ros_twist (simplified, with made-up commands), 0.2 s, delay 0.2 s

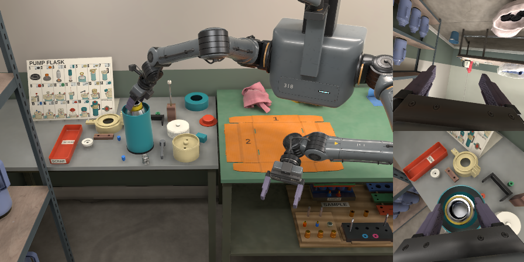R 245 -680 970, -7 -53 -85, -99 13 0, 68. L 537 20 924, 92 0 -39, 0 100 0, 94. Base. Camera 1534 194 1876, -75 -34 -57, -40 92 -3

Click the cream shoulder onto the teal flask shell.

right_twist: {linear: {x: -0.008, y: -0.005, z: 0.074}, angular: {x: 0.05, y: -0.02, z: 0.00}}
right_gripper: {position: 0.068}
left_twist: {linear: {x: 0.000, y: 0.000, z: 0.000}, angular: {x: 0.00, y: 0.00, z: 0.00}}
left_gripper: {position: 0.094}
cmd_vel: {linear: {x: 0.000, y: 0.000}, angular: {z: 0.00}}
